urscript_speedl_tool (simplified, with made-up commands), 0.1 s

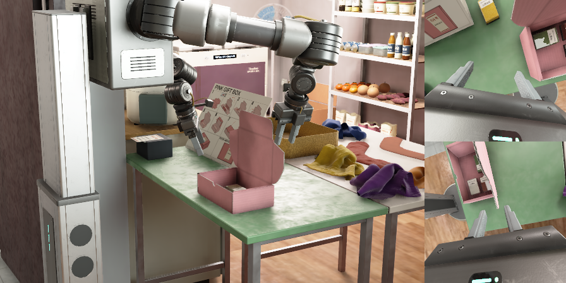R 218 477 1911, -18 93 31, 89 2 46, 39. L -42 574 2213, 35 92 16, -3 18 -98, 91. Base. Camera 707, 0 24 97, 100 0 0

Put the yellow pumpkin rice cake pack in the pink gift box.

right: speedl(in_tool([0.000, 0.000, 0.000, 0.00, 0.00, 0.00]), a=5)
right: rq_move(164)
left: speedl(in_tool([-0.013, -0.051, 0.003, -0.16, -0.11, 0.83]), a=5)
left: rq_move(43)
set_base([0.000, 0.000, 0.00])
